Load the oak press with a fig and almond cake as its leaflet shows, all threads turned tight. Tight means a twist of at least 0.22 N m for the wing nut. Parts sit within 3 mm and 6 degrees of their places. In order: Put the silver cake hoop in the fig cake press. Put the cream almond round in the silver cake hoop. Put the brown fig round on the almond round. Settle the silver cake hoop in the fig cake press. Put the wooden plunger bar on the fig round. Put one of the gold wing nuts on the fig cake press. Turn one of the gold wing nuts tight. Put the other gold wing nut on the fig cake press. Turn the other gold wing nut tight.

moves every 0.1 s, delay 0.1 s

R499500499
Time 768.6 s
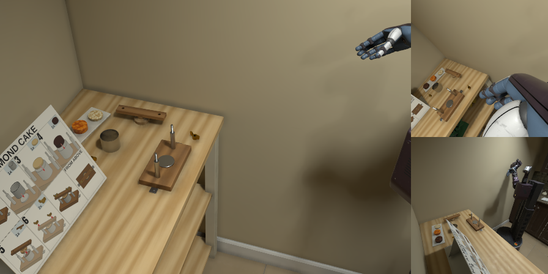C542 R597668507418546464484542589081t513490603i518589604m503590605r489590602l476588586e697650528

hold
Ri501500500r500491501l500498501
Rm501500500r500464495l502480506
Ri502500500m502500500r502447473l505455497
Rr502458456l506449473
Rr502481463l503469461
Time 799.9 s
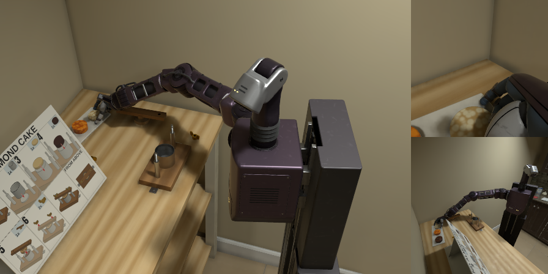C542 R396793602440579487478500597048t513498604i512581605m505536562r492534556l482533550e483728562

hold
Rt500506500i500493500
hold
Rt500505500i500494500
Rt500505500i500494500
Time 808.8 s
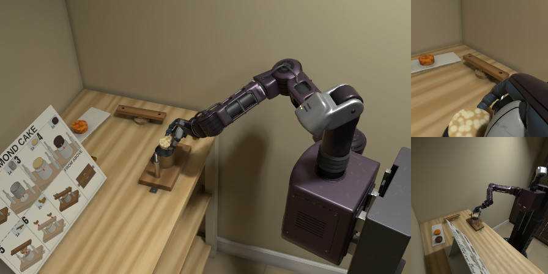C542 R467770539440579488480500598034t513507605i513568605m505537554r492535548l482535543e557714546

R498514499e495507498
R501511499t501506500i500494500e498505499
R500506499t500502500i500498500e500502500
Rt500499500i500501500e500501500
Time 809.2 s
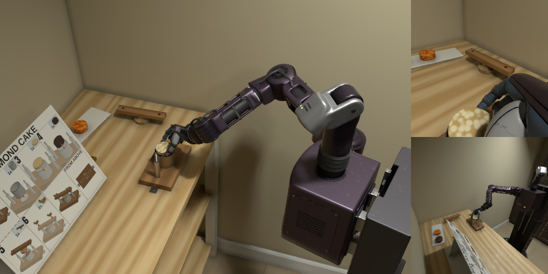C542 R465776539440579488480500598034t513507605i513569605m505537554r492535548l482535543e554717545

Rt500497500i500503500
Rt500495500i500505500
Rt500494500i500507500m500499504r500499502l500500502
Rt500498500m500499506r500498503l501498504
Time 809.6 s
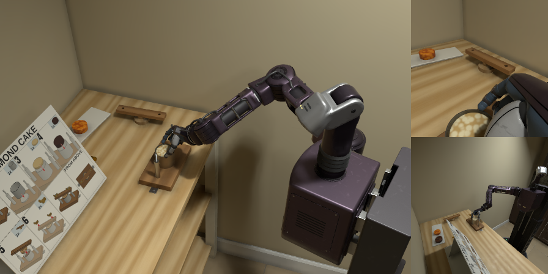C542 R465776539440579488480500598039t513504605i512572605m505537554r492535548l482535543e554718544

Rm500499506r500499505l500499503
Rm500500504
Rm500500503r500501503l500500501
Rr500500502l500500501
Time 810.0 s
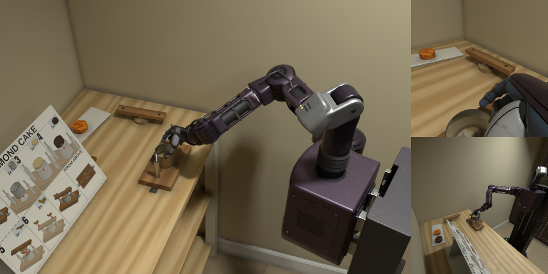C542 R465776539440579488480500598043t513501605i512577605m505536560r492534553l482534547e554718544

Rl500500501
Rl500500501
Rl501499502
R502495499l501499502
R505487500
R509476501
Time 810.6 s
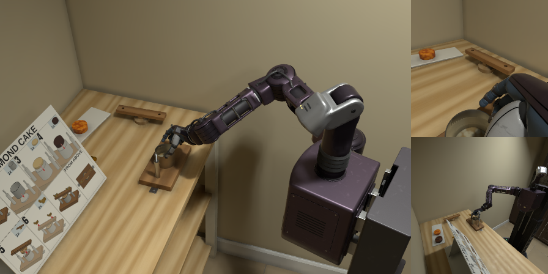C542 R465776539440579488480500598043t513502605i512577605m505536562r492534555l482533550e554718545

R513467501
R517461502t500497500i500502500e522477506
R520457504e524475505
R524456507500501501500t500498500e530478505
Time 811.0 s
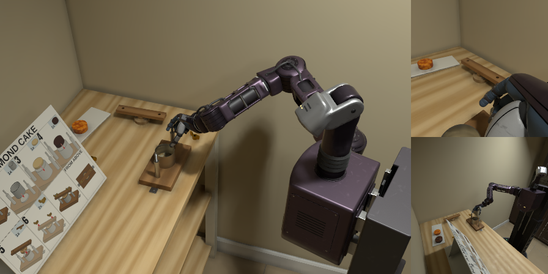C542 R470763540440579488480500598045t513500605i512578605m505536562r492534555l482533550e560712547

R529456510500503502500e537481505
R536463514500504502500e542487504
R541473517500505502500e546494503
R539485516499505502500
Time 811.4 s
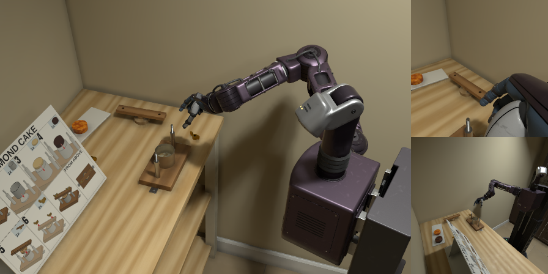C542 R482747545437577490484499599046t513499605i512579605m505536562r492534555l482533550e574704549

R532495513499504502500
R520500508500502501500
R509501504
hold
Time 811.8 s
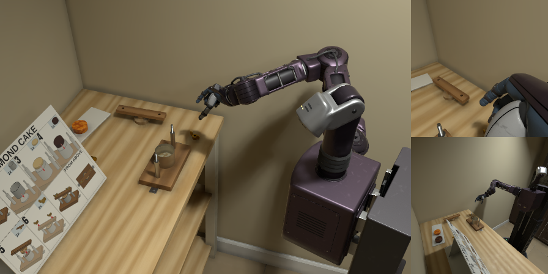C542 R493745551435576493488500599046t513499605i512579605m505536562r492534555l482533550e588705549

R500500499
hold
B501500501
B504498508
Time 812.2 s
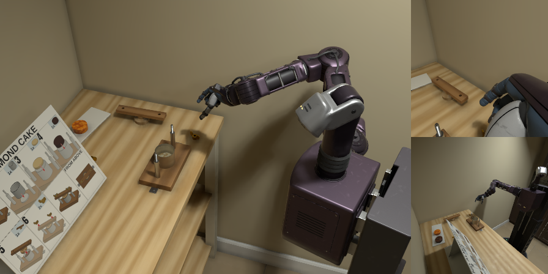C542 R493745551435576493488500599046t513499605i512579605m505536562r492534555l482533550e589706549

B511496521
B519493536
B526491550
B532489561
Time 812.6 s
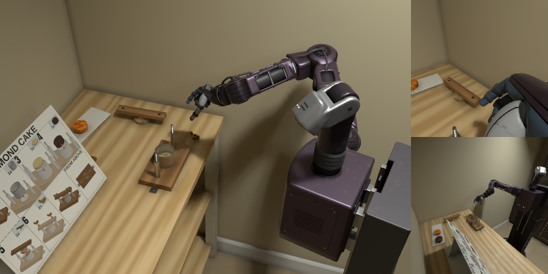C542 R482745549436576488481499598046t513499605i512579605m505536562r492534555l482533550e580706553

B537488570
B540487576
B541487579
B541487577
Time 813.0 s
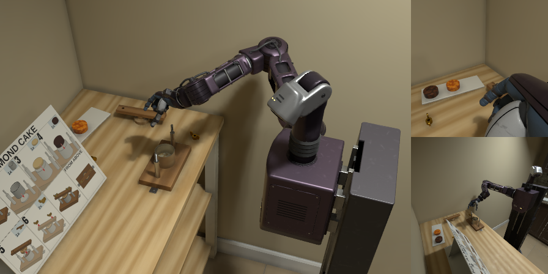C542 R450745540440576476462500592046t513499605i512579605m505536562r492534555l482533550e547706563

B538488571
B533489563
B527491552
B520493539
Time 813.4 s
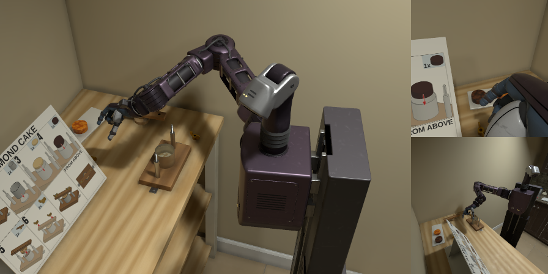C542 R419746525446576464445500583046t513499605i512579605m505536562r492534555l482533550e509706567

B512496524
hold
hold
hold
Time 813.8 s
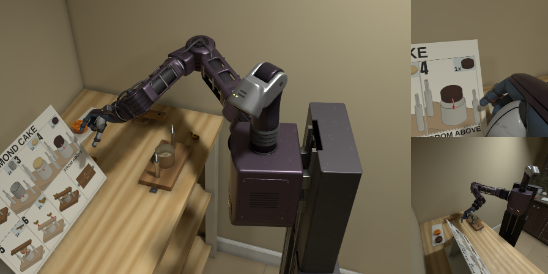C542 R411746519448576461440500580046t513499605i512579605m505536562r492534555l482533550e495706566

hold
hold
hold
hold
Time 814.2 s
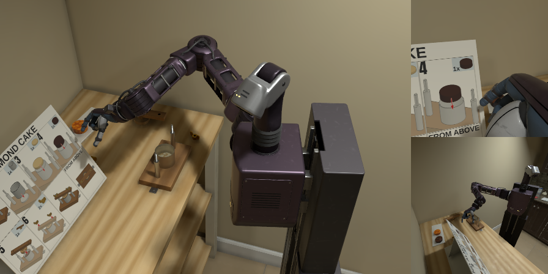C542 R412745519448576461440500580046t513499605i512579605m505536562r492534555l482533550e495706566

hold
R497504508500501500500
R493509518500502501500
R488516532499503501500
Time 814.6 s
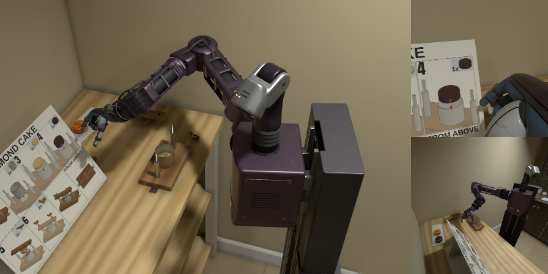C542 R411746521448576462440500580046t513499605i512579605m505536562r492534555l482533550e495706566

R484521542499504502500
R481525551499505502500
R479527554499505503500e506509503
R479528555499505503500
